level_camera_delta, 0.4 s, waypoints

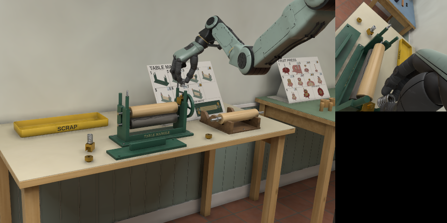R 82 314 1662, -6 98 17, -94 0 -33, 12, tips 19 39 148, 31 69 150, 8 71 150, -13 51 68. Base. Camera 558, 1 27 96, 100 -5 0

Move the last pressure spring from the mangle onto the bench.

R510483476499529500488t502514496i498494498m499494498r500501500 B500500500
